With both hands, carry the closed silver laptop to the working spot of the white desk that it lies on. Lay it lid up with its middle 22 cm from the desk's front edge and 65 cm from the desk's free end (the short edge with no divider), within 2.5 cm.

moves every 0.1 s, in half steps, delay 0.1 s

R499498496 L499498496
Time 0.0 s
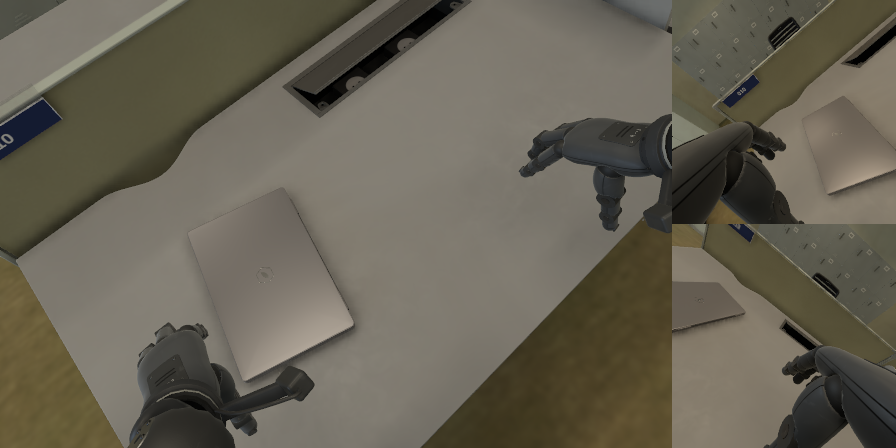C561 R554645335500600500438500578096t517487622i529606624m506607625r482607621e628646308 L447637279500600500562500422096t517513622i529394623m506393625r482393621e414611201

R485504498t500506502i499494501m500494500r501494500e488504509 L496506501502500500500
R464516497t500510502i499490501m500489500r501489500e472510520 L493518506503500497500
R440530499500502500500t500511503i500494502m500496501r501494500e452518531 L487532514506500492500
R419540500500506500500t500501500i500498500m500499500r500499500e438522539 L484540519512500489500
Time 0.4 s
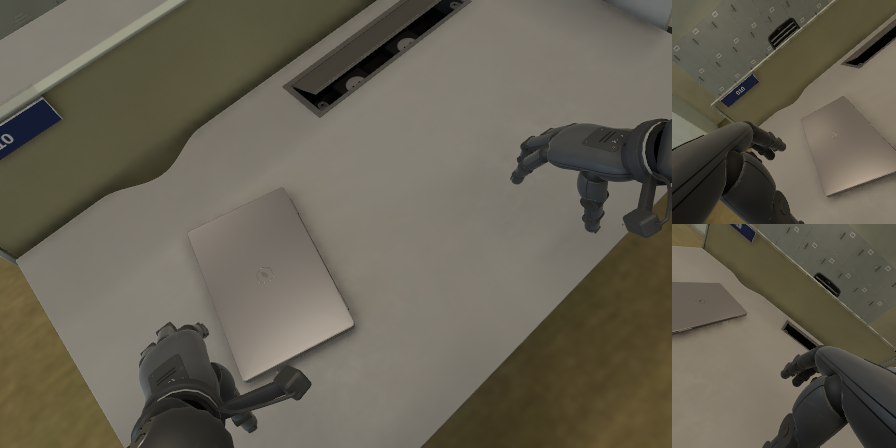C561 R544650335500600499439501579086t517497624i528599625m506600625r483598621e623648312 L445643282504600503562500422096t517513622i529394623m506393625r482393621e412614200

R409542499502508500500t500502500i500498500m500497500r500498500e424522540 L480546520516498483500
R404542498502508500500t500513502i499492501m500494500e421516537 L480546520521498478500
R406542497500510502500t500501500i500500499m500499500r500498500e417518532 L480546520525500475500
R409542499500510502500t500502500i500499500m500499500r500499500e416522526 L480546518525500475500
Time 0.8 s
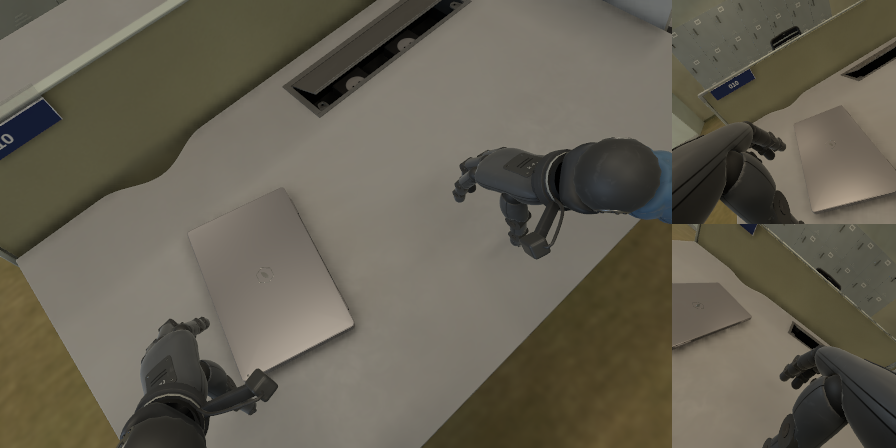C561 R526659335500600500444500583075t517503626i528593626m506596625r483597621e606652320 L442652287518597517563502422096t517513622i529394623m506393625r482393621e407626195

R411540500500510500500t500513500i500493501m500496500e423510522 L480544518527498475500
R417538499502510500500t500496499i500501500m500499500e423506515 L482540517526498473500
R425536498502512501500t500503500i500496500m500498500 L483540515526498473500
R430534499500512502500t500490498i501505498m500502499 L485538514528498472500
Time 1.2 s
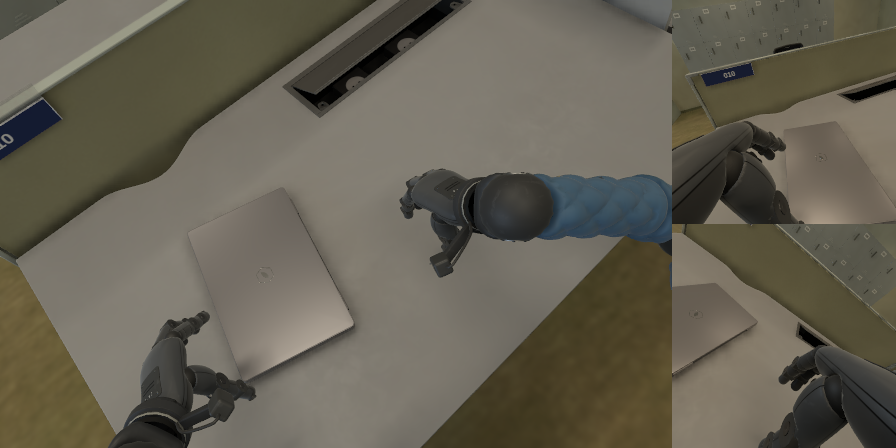C561 R508668336501600500451500587074t517503625i528593626m506595625r483596621e590655323 L438661292536587535564504424096t517513622i529394623m506393625r482393621e402639187

R434532498500510502500i500503499 L487538514528498472500
R435530498500510500500m500501500 L485536514527498475500
R440530499500510500500 L486534512527498475500
R444530500500510502500 L488536511526500473500
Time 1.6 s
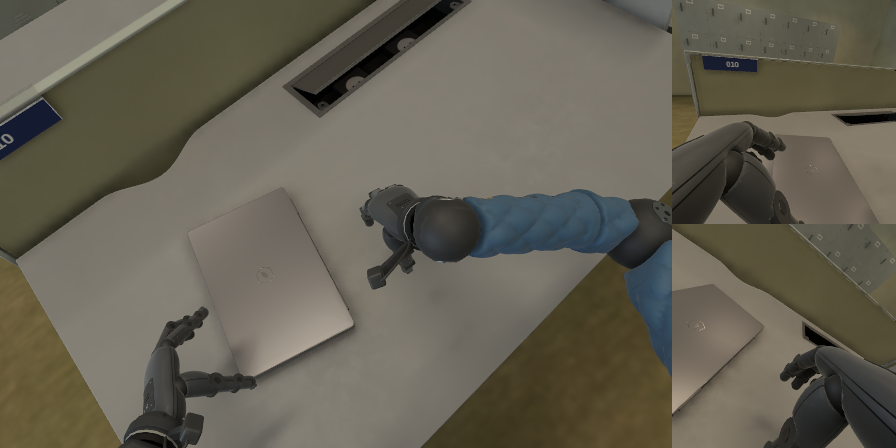C561 R493675336501600500458501591081t517498624i528595625m506596625r483596621e575658323 L435669296551569551566506425096t517513622i529394623m506393625r482393621e402652179

R448530499500512502500 L488536511526500473500
R450528498502512500500 L488534511526498473500
R454528499502510500500 L492534510525498475500
R461528500500508502500 L494532508521498478500
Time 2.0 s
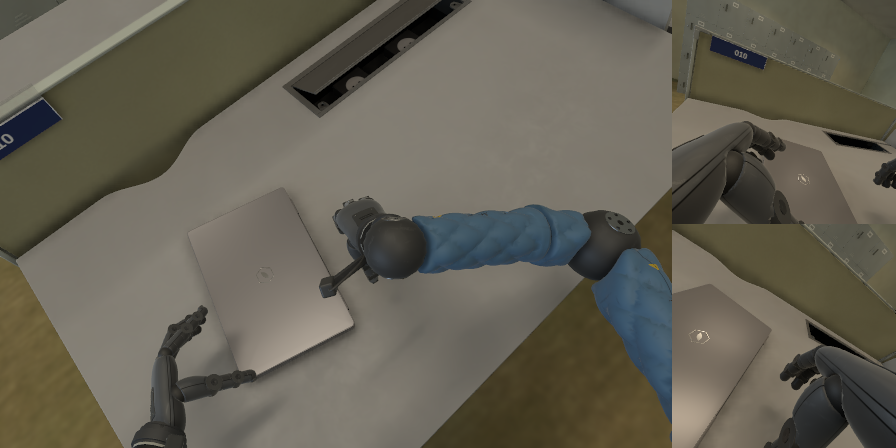C561 R482682336501600500466500594081t517498623i528596625m506596625r483596621e564661321 L433677299563546562568507427096t517513622i529394623m506393625r482393621e404665175

R471530499500506502500 L496534507516498483500
R479534499e482512492 L497538505510500491500
R487528499e491508496 L500528502
hold
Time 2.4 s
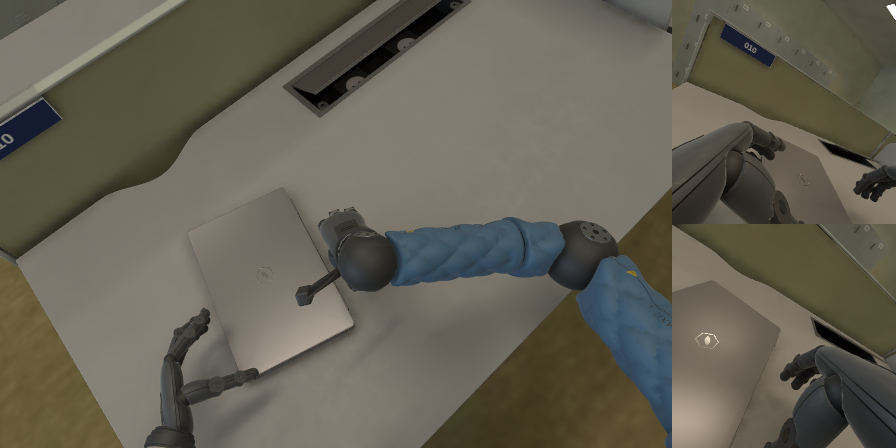C561 R476690336500600500468500595081t517498623i528596625m506596625r483596621e560663320 L432685300566536566568507427096t517513622i529394623m506393625r482393621e406672174

hold
hold
L502498500
hold
R503496497
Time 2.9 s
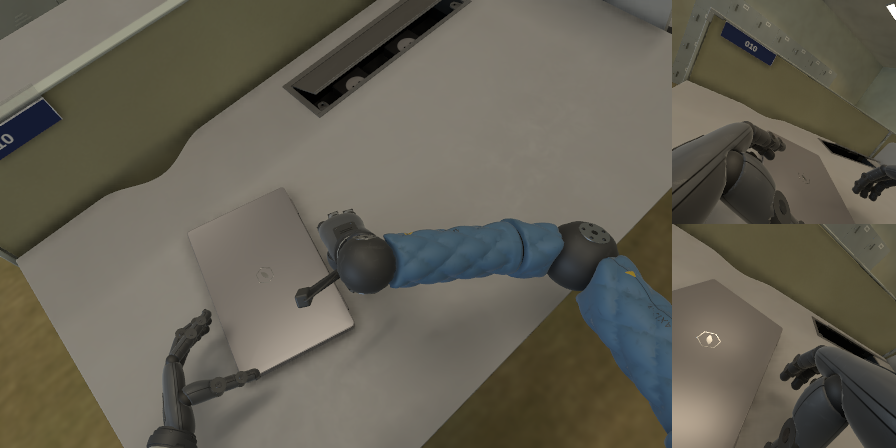C561 R476690336500600500468500595081t517498623i528596625m506596625r483596621e560663320 L432685300566536566569507428096t517513622i529394623m506393625r482393621e406672174

R503494497
hold
hold
R502500500 L503500497
R502512501 L503512497500498500500
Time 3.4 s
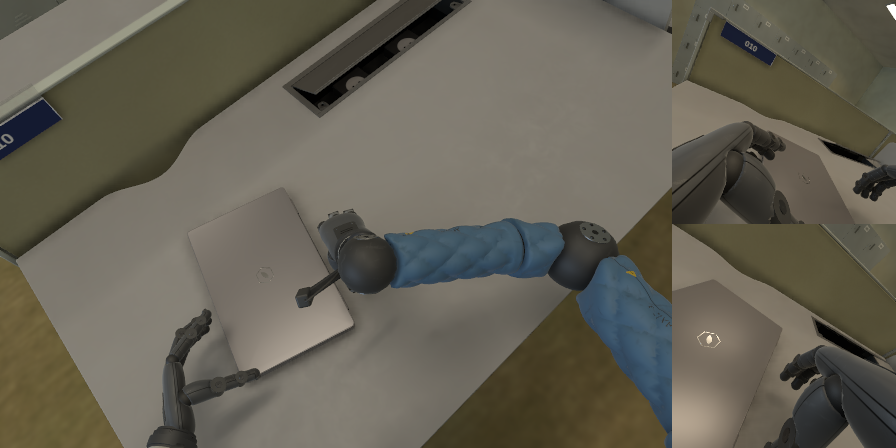C561 R477689336500600500468500595081t517498623i528596625m506596625r483596621e560663320 L432685300566536566569507428096t517513622i529394623m506393625r482393621e406673174

R505528503 L506524499e509518504
R502538501498500500500 L511536501500498500500e512526507
R495542497 L517538504e517532510
R488530493 L527530510e520534515
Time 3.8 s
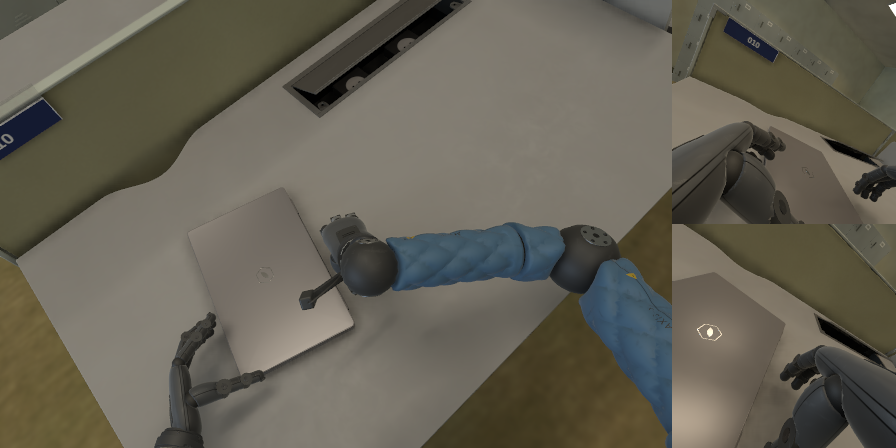C561 R477696337500600499469501595081t517498623i528596625m506596625r483596621e561667319 L433691301565536567569507428096t517513622i529394623m506393625r482393621e409678174

R482514488 L533514514e520530522
R482502488 L533504514e516524523
R485498489 L532500512e512516522
R487498483500506500500 L521498509501506498500r500505502e500494516
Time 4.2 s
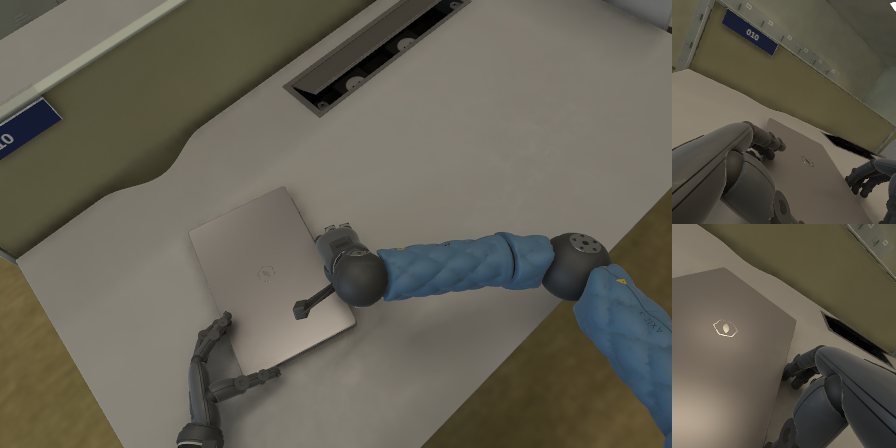C561 R473700335500600500469500595081t514498623i528596625m506596625r483596621e558668318 L438695303563537568571507430096t517513622i529394623m506393625r481387619e413684177

R489498472500512502500t503499500 L508496506501510498500r501508503e485470514
R485498458499518502500t505498500 L497496503501514498500e473446515
R483498451498522500500t507497501 L490496502501518498500r501511504
R480498447500526500500t508496501 L488496503501520498500r501513505
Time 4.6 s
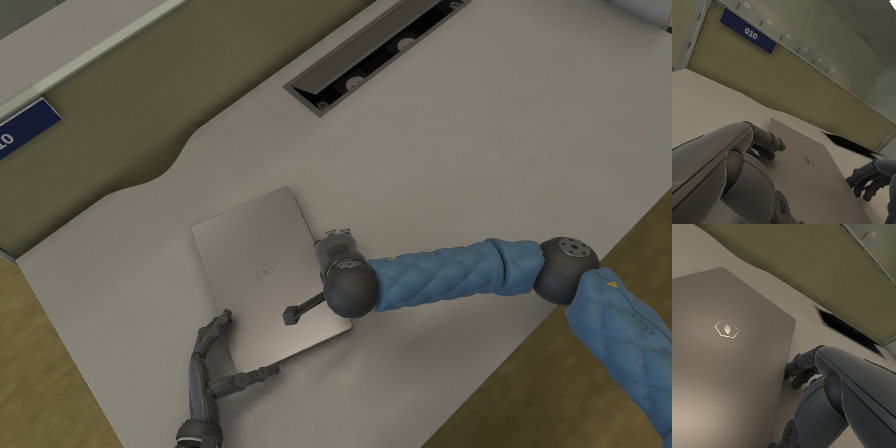C561 R472700331500600500481500598080t512500623i528597624m506596625r483596621e552669315 L435695304566537565568507427096t517513622i529394623m506393625r481385618e409676178

R478498448500526500500t509496500 L491496504503520495500r501514505
R476498448500526502500t510496500i500497501e444502475 L495498505503520495500r502515505
R474498447499528502500t507499500i500496501e447470485 L491496504501518498500r502517506
R472498447499528502500t505505501i499493501m500497500e447438493 L489496507501518498500r502519506
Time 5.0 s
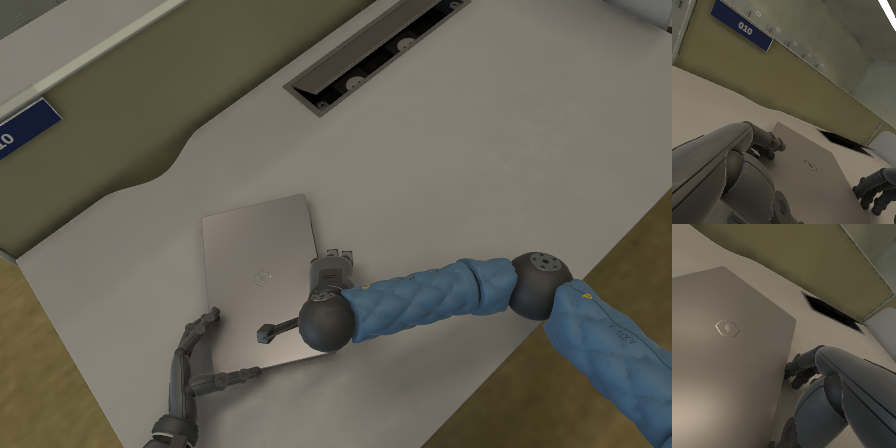C561 R469700322500600500502500600081t512500624i528598624m506597625r483596621e543667312 L429695304572536559561508421096t517513622i529394623m506393625r481385618e403656184

R473498451500528500500t504509501i499491501m500495500e446430489 L491496506501520496500r502521506
R472498456500528500500m500496500e444440481 L496496507499520496500r502522506
R471498458500528502500t506501500i500497500m500499500e444450473 L498496509500520498500r502522506
R472498462500526502500t507495500i500500501m500501500e447460470 L500496508500520498500r502522505
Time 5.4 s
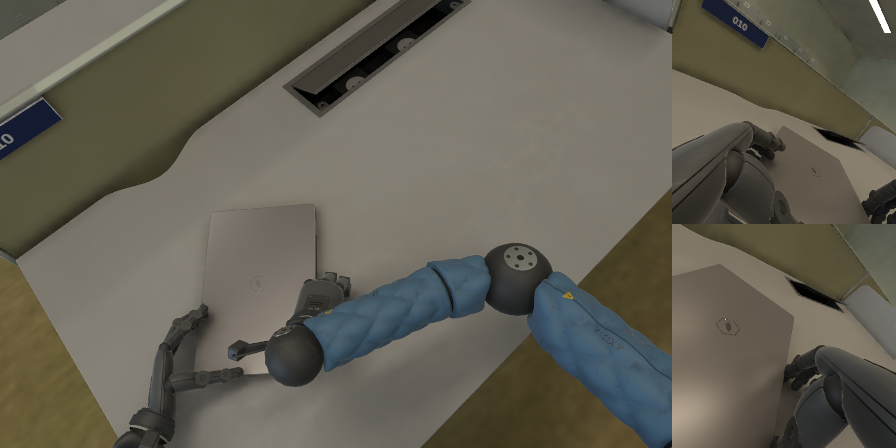C561 R465700313501600500523500597065t509511624i528592625m506593625r483596621e533654309 L423695305577537553554508416096t517513622i529394623m506393625r482389619e404645193

R475498465500524502500t508491500i500501500m500502500e452470467 L506496507499518496500r502522505
R477496473500520502500t508490500i500502500e459480469 L510496506499516496500r502522505
R480496478500514502500e466486474 L514496505499514496500r502522505
R486496487500508502500t508491500m500501500e479492481 L510496506r502523505
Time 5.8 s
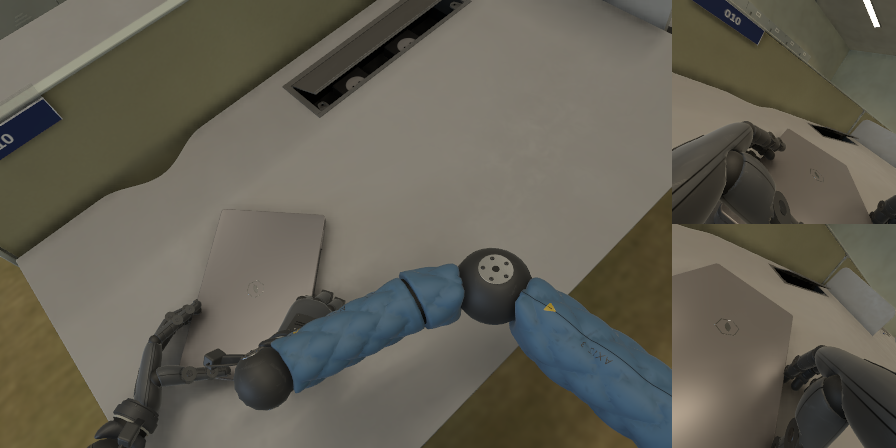C561 R461700307501600500538500593068t508509624i528592625m506595624r483596621e525649305 L419695307580537547548507412096t517513622i529394623m506393625r482390620e406642198

R490496494500504502500t508491500e486496487 L501498506r502523505e512516524
Ri500502499 L497498505r502522504e510522522
L493498504
L499498502
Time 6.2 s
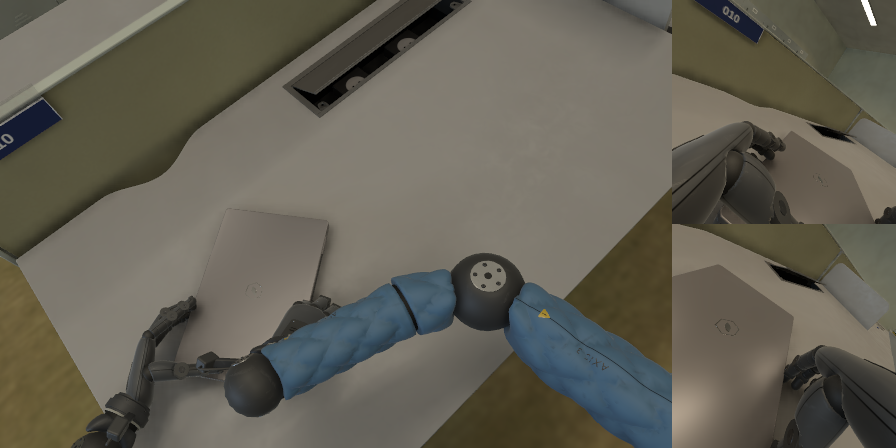C561 R460700306500600500540500592075t510503623i528594625m506596624r483596621e525649304 L416694309582537545546507411096t517513622i529394623m506393625r483400623e408644201

Rt507496500 L506498499r501512502
Ri500501500
Lr501509501
R500494500 L508498498t500498501i500502501m500502500r500502500
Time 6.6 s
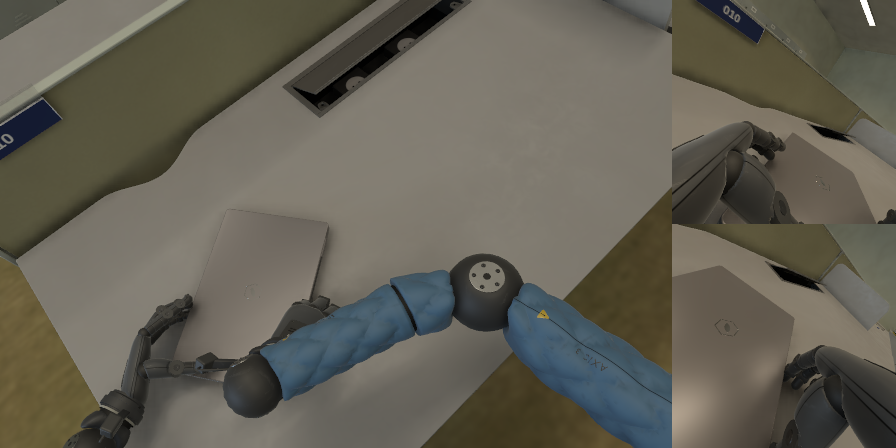C561 R459700306500600500540500592077t511501623i528594625m506596624r483596621e524649303 L415694309582536544545507411096t517513622i529394623m506393625r483401623e408645201

R513486501499502504500e509488510 L498488500499504496500t500493502i499507501m500508500r500496498
R528474503502502508500e524476523 L486476502497504495500t500494501m500501500r499495498e508504515
R528468513504498516500t503498500r500499500e539468533 L487468499490498494500t500490502i500506501m500505500r500496499e501490504
R522466521504492524500t501498500i500501500e552462540 L497470495485490491500t500491502i500504501m500504500r500499499
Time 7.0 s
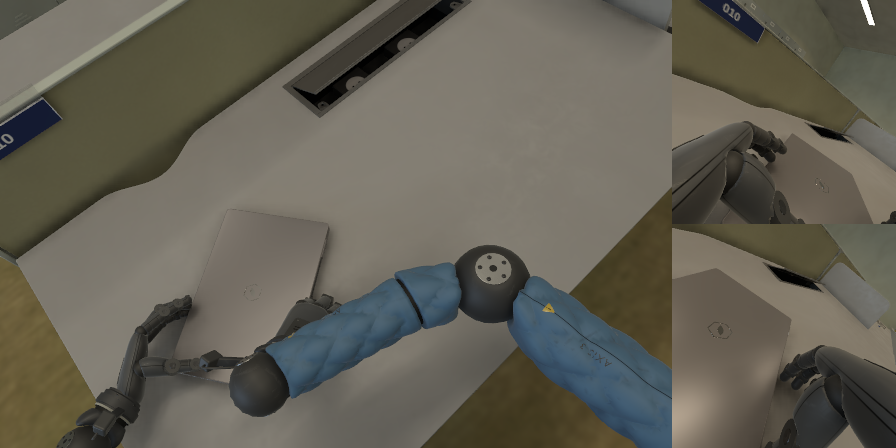C561 R463697306496600501540500592079t517500623i528595625m506596624r483596621e530644308 L413692309583535543544504410092t517507623i528401625m506397625r482397622e408643202

R516470529504486530500t500498500e558462541 L508470492485484491500t500498500i500502500m500501500
R510474532504484530500e561476538 L514474488488480495500t500500499i500502499m500504500r500504500
R505476534504482530500 L517478487491476498500t500490501i500505501m500504500r501507500
R503480534504480530500 L519482487492474500500t500501500i500500499m500501500r500501500
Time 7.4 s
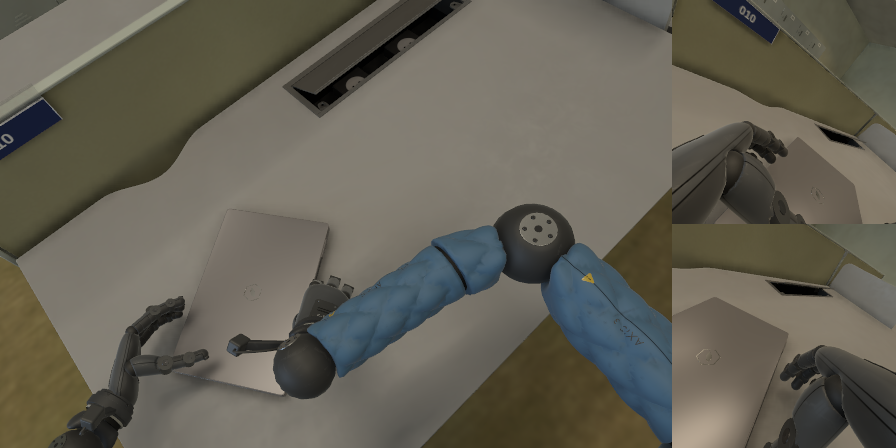C561 R464690314471596503527505596082t517497623i528596625m506596624r483596621e543638317 L415686308578536551557492418081t517501624i528405625m506402625r483400621e405636194

R503482536503478528500 L521484486492474500500i500499500m500502500r500504500
R501484537503478528500r500501500 L523484486492474500500
R500486539503478528500 L527488485492472502500i500499500
R500488539503478528500 L527492485493472504500
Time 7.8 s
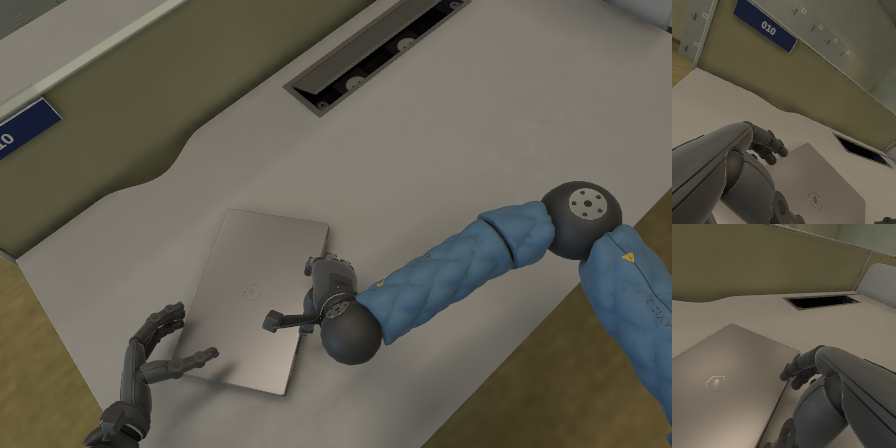C561 R463687321454589499511507599082t517497623i528596625m506596624r483596621e558640323 L419683306568539562571488430082t517502624i528404625m506404625r483403621e402639184

R500488539503478528500m500501500 L525492483493470506500
R500490539501478529500e560516509 L525490485495468505500
R498492540501476527500 L525492485495468505500
R496494540503476526500 L526494487497468505500
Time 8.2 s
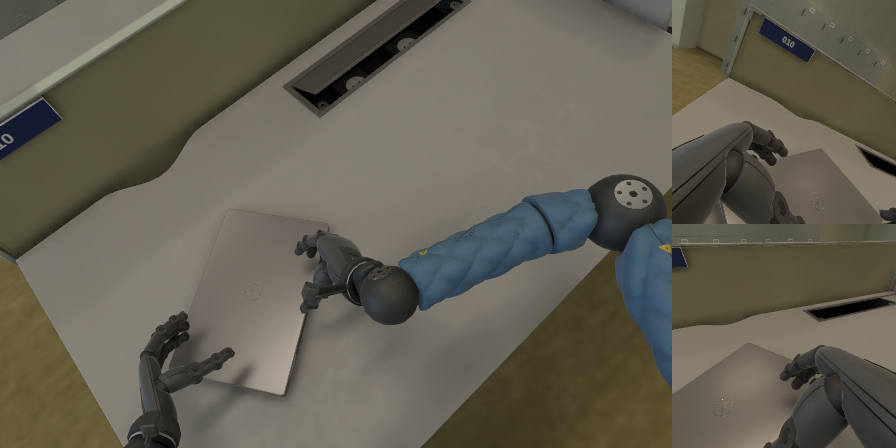C561 R462685330437577491493506600082t517497623i528596625m506596624r483596621e572644325 L423682303550544574585488449082t517503624i528404625m506404625r483404621e401650180

R496494542503476526500 L528496487498466507500
R496496542501474527500 L528496487498466507500
R496496540501474527500 L528498487498466507500e517534541
R494498541500476525500 L528502487500464508500e523546548
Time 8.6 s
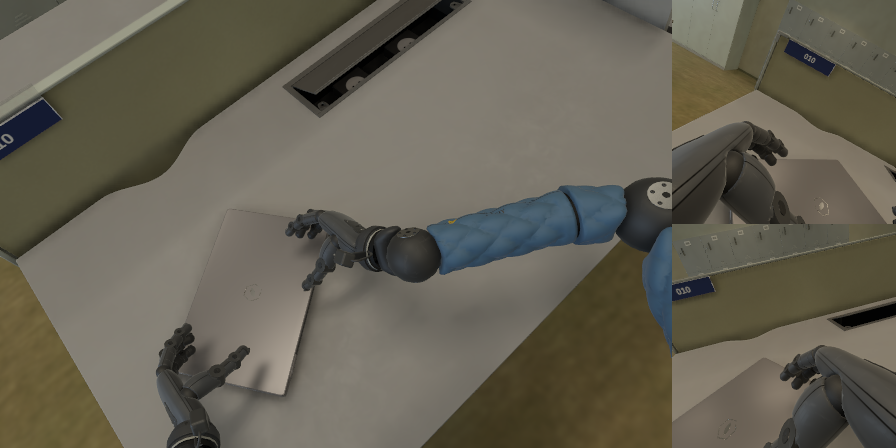C561 R460684340426563477470500596082t517497623i528596625m506596624r483596621e581649325 L429682300525548584597492476082t517503624i528404625m506404625r483404621e404656186

R493500539498476523500 L528504487500464508500e528552553
R493504537498476523500e488484503 L528504487500466508500e535556555
R493502537498476523500 L528506487502466508500e541556556
R492502535499478521500 L526510487504466507500e545556555
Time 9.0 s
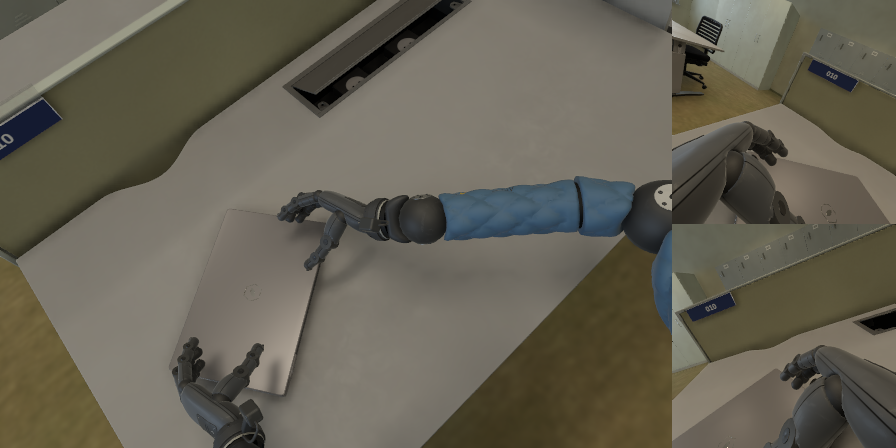C561 R459685347422551463456496589082t517497623i528596625m506596624r483596621e580645325 L433683298502548588600498499082t517503624i528404625m506404625r483404621e411668197

R493502537499480519500 L524512490504466509500e550556551
R494508534496480516500 L524516490504466509500e558558547
R493510531495480514500e432512493 L522518490509468510500e560556540
R494520524494482510500e438542491 L522524490511470510500e557556531
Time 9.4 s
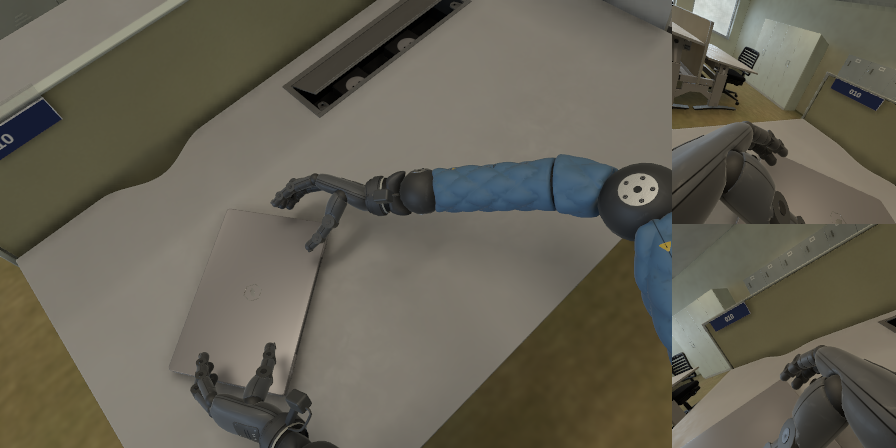C561 R457687356423538448441491580082t517497623i528596625m506596624r483596621e567640324 L438686295474543586596504527082t517503624i528404625m506404625r483404621e422680207

R495528520495486503500e445550487 L518530491510476508500e552552518
R496530516496492499500e451550486 L515534492508484508500e544550501
R498534507498496499500e464546487 L509536494505492505500e534546489
R500534500 L505536497e527542483
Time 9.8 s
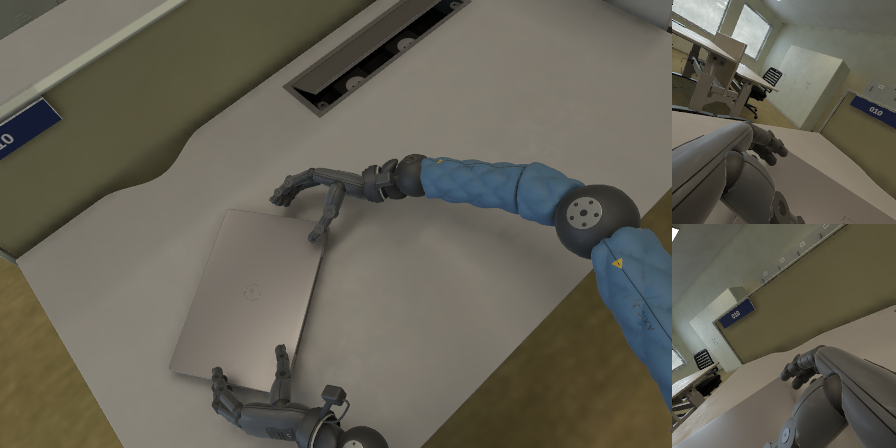C561 R456694360427535441435493576082t517497623i528596625m506596624r483596621e558649322 L440691294461536585592507539082t517503624i528404625m506404625r483404621e430688209

R503484495 L500498498500500500500
hold
hold
hold
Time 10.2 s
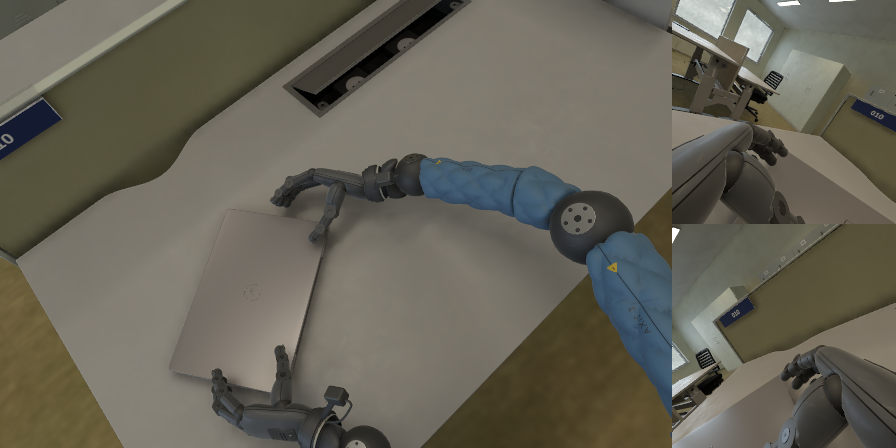C561 R456692360427536441435493576082t517497623i528596625m506596624r483596621e559648322 L440691294460536584591507540082t517503624i528404625m506404625r483404621e430688209

hold
R499496496 L505498495500510500500t500506499i501494500m500494500r499494500e496510483
L512498489500520500500t500510498i501490499m500489500r499490500e491520465
L512506482500524498500r499490500e491528455
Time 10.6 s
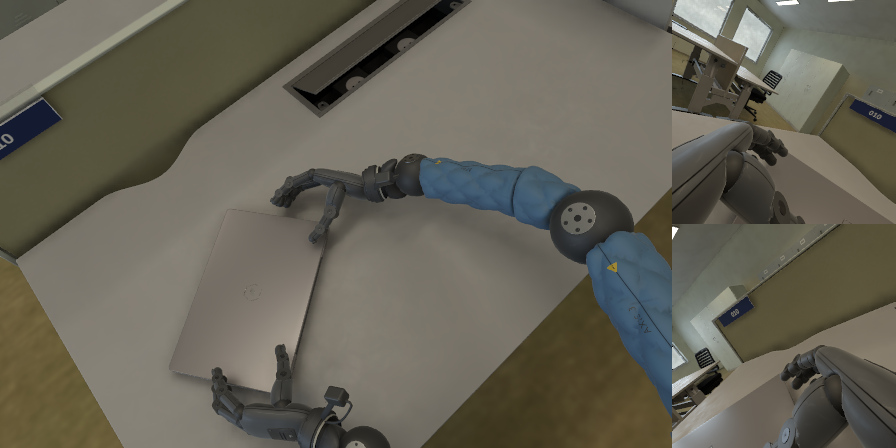C561 R457692360427535442436493576082t517497623i528596625m506596624r483596621e559648322 L441690294464535586593508536093t517508623i529398625m506399625r483399621e430689207

L498496499500500500500
R499496496
hold
L500502498
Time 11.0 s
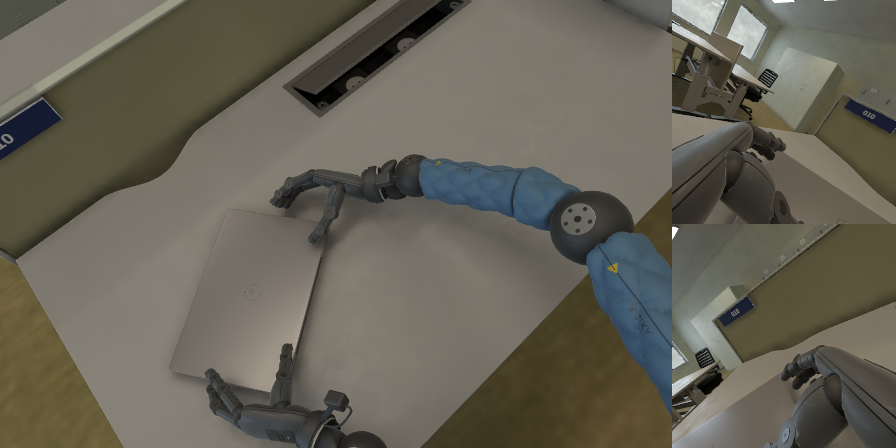C561 R456692359427535441435493576082t517497623i528596625m506596624r483596621e559648322 L440689294464535586593508536096t517512622i529394624m506393625r482393621e430689208

R500496498
L500498498
Le495490505
Le491484506
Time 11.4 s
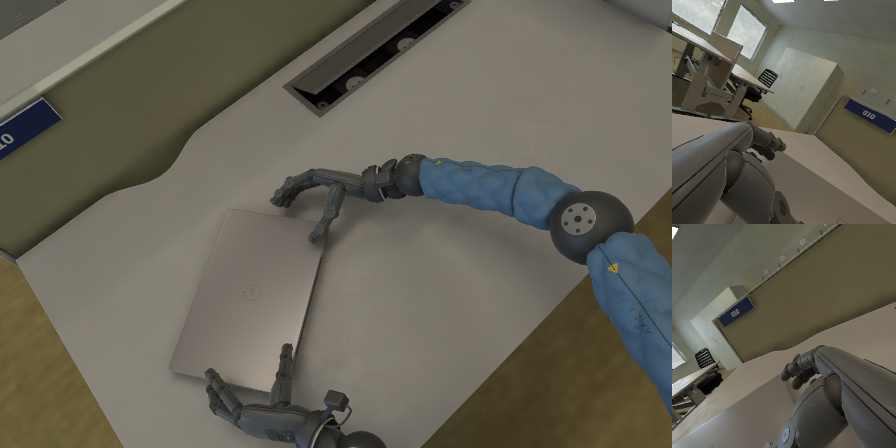C561 R456693360427536441435493576082t517497623i528596625m506596624r483596621e559648322 L440689294464535586593508536096t517513622i529394624m506393625r482393621e429688208

Le491482506
hold
hold
hold
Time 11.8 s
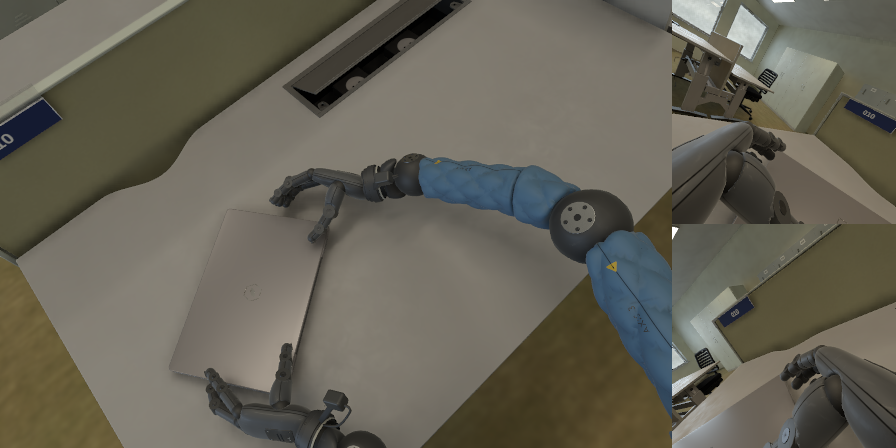C561 R456692360427535442435493576082t517497623i528596625m506596624r483596621e559647322 L440689294464535586593508536096t517513622i529394624m506393625r482393621e428686209

L500498498
L501492498
L503476495500504500500e501504498
L505460495500508500500e499508490
L506460492500516500500e492512477
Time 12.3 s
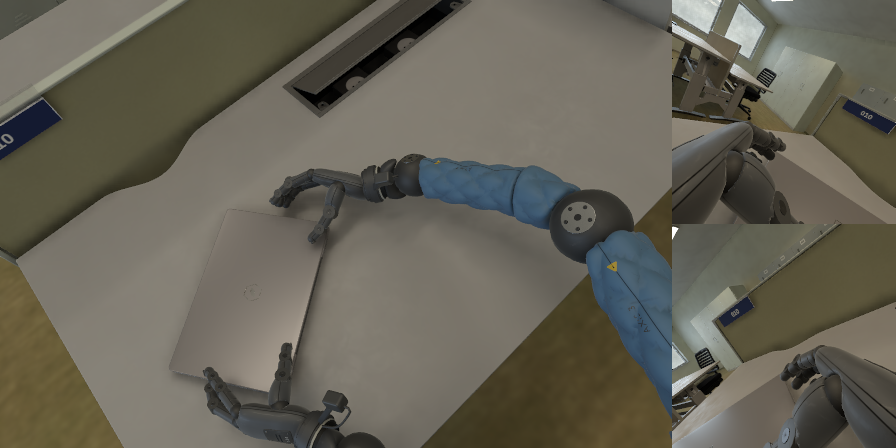C561 R456692360427535441435493576082t517497623i528596625m506596624r483596621e559647322 L441685294467536587594508533096t517513622i529394624m506393625r482393621e428686208

L510466489500524498500e486512469
L513474486500524498500e488512468
L515480488500518500500e494510477
L510488491
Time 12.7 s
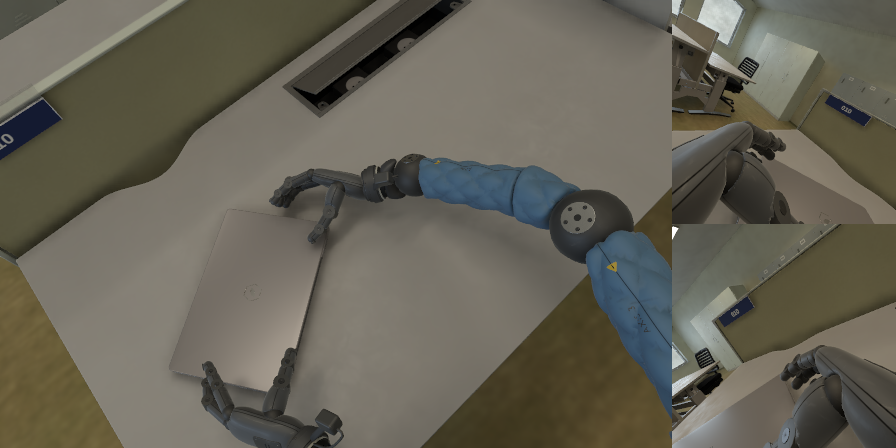C561 R456692360427535442435493576082t517497623i528596625m506596624r483596621e559647322 L444679292481536591598507517096t517513622i529394624m506393625r482393621e426689202

hold
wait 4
L501496498
R500496494
L501496496
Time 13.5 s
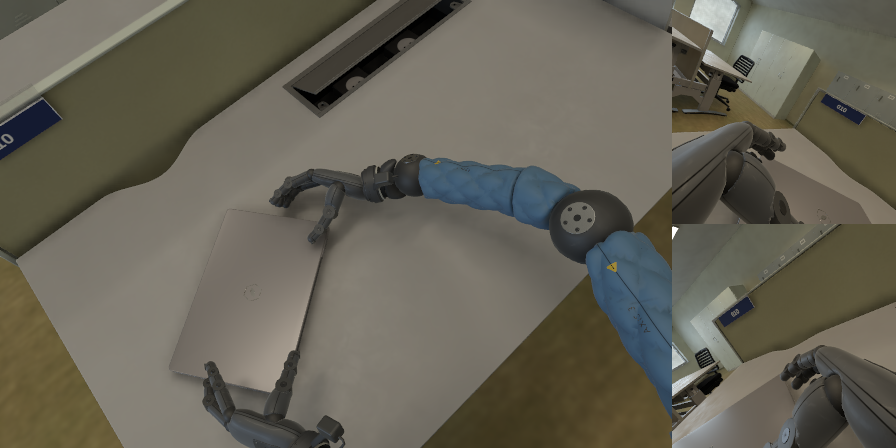C561 R456692359427536441435493576082t517497623i528596625m506596624r483596621e559647322 L445679291482536591598507517096t517513622i529394624m506393625r482393621e426689202

hold
hold
hold
Le492490502
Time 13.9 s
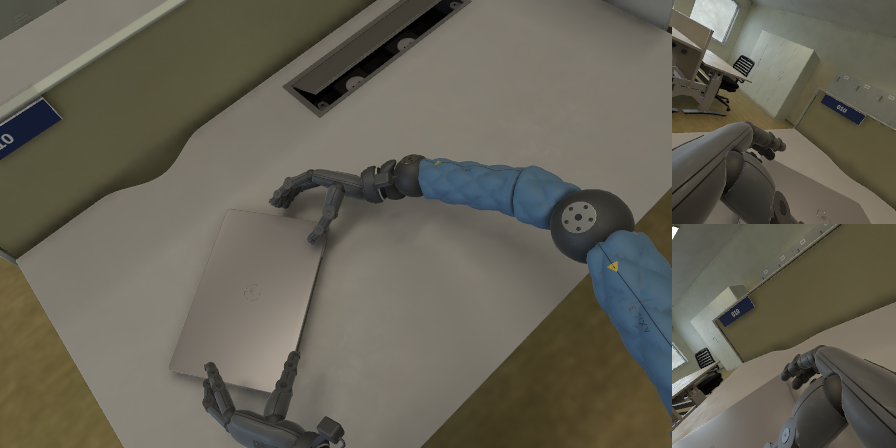C561 R456692359427535441435493576082t517497623i528596625m506596624r483596621e559647322 L445679291482536591598507517096t517513622i529394624m506393625r482393621e426689202

Le481472507
Le476460510
Le476460510
hold
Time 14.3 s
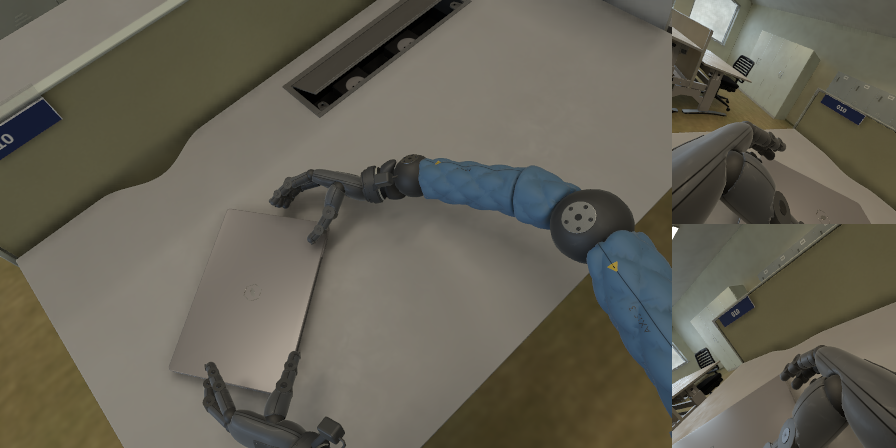C561 R456692359427535441435493576082t517497623i528596625m506596624r483596621e559647323 L444678291482536592598507517096t517513622i529394624m506393625r482393621e421681204

hold
R503496497 L502498500500502500500
hold
hold
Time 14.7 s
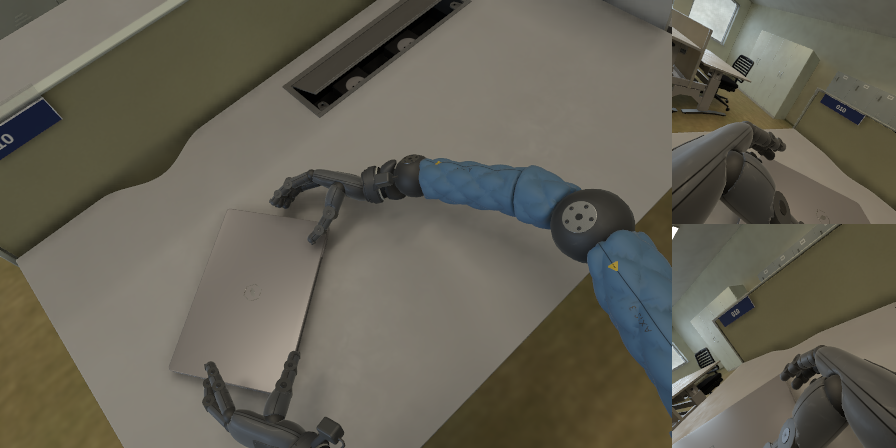C561 R456692359427535442435493576082t517497623i528596625m506596624r483596621e560647323 L445679291483536592598507516096t517513622i529394624m506393625r482393621e421681204

hold
Le493482504
Le484464510
Le483454513
Le483452515
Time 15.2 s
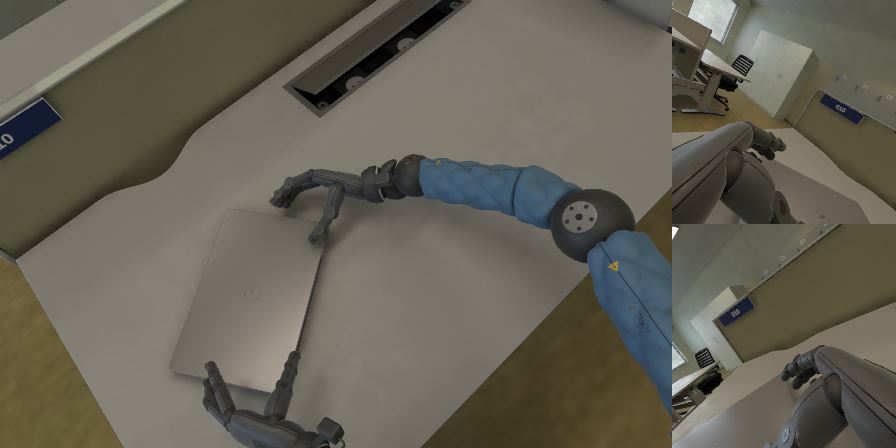C561 R456692359427535441435493576082t517497623i528596625m506596624r483596621e560647323 L445679291483536592598507516096t517513622i529394624m506393625r482393621e419675206

Le487454514
hold
hold
hold
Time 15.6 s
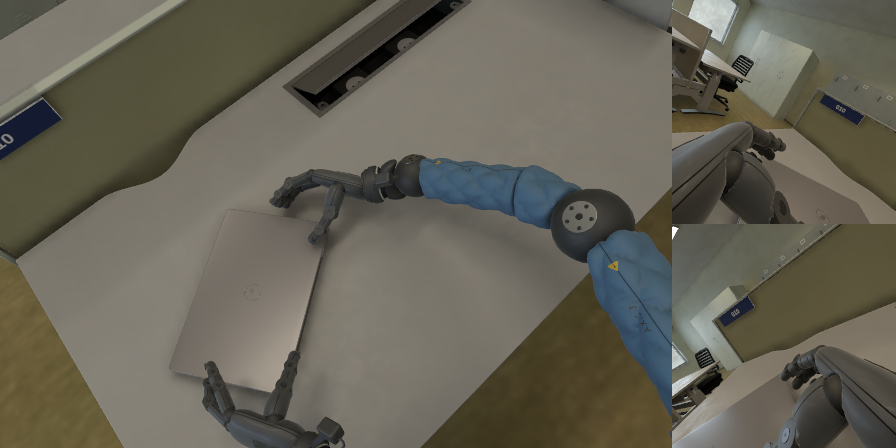C561 R456692359427535441435493576082t517497623i528596625m506596624r483596621e560647323 L445679291482536592598507516096t517513622i529394624m506393625r482393621e417669208

hold
R500502498 L501514498
R500506498 L501532498e511540485
R501510498 L500546498e517564477
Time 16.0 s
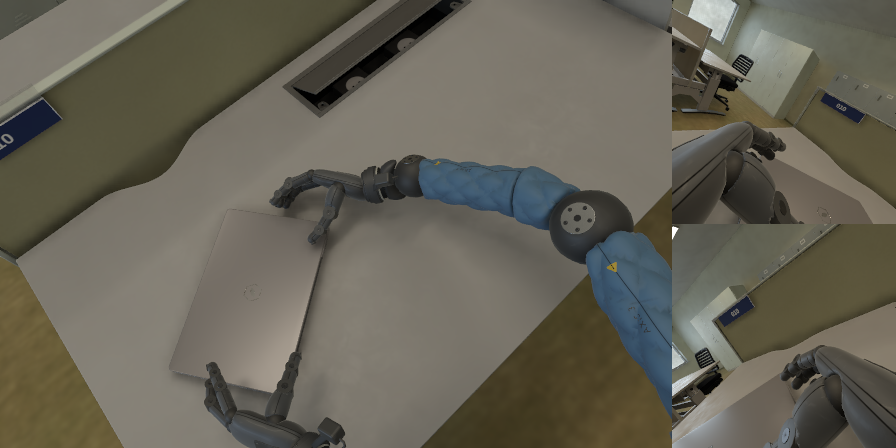C561 R456694359427535441435493576082t517497623i528596625m506596624r483596621e559648322 L445684291482536592598507516096t517513622i529394624m506393625r482393621e418672206

R501508498 L500552498e522568472
R502510500 L500550498e522560474
R501508498 L501542498502500500500e521548476
R501512498 L500534498e516536481
